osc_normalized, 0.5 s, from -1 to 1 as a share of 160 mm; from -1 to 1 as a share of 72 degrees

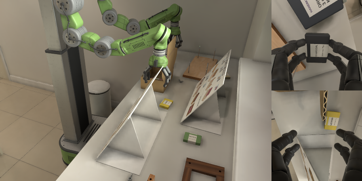R 544 -212 143, -2 -4 -100, 99 -12 -2, 86, tips 19 -51 146, 18 51 147, -18 51 146, -18 -51 147. L 553 371 127, 4 2 -100, -81 59 -2, 45, tips 18 31 146, 18 -30 146, -18 -30 146, -18 31 146. Base. Camera 722 -1223 723, -24 81 -53, 96 28 0

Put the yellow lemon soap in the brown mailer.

[0.302, -0.030, -0.256, -0.004, -0.005, -0.009, -0.37, 0.000, 0.000, 0.000, 0.000, 0.000, 0.000, 0.000, 0.000, 0.000, 0.000, 0.000, 0.000, -0.125, -0.314, 0.083, 0.006, 0.013, -0.407, 0.52, 0.000, 0.000, 0.000, 0.000, 0.000, 0.000, 0.000, 0.000, 0.000, 0.000, 0.000, 0.000, 0.000, 0.000, 0.000]
